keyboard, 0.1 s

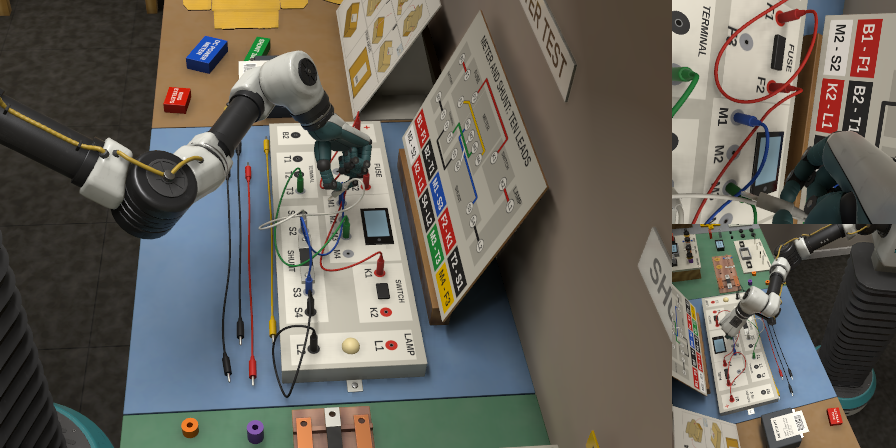R 48 1010 1122, 17 77 -62, 67 37 64, 0, tips 18 35 106, 19 56 108, 7 45 63, -10 43 56, -22 42 51. Base. Camera 1131, 2 69 72, 100 -3 0

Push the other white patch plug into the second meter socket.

> d2 f6 w1 i1 e3 l3
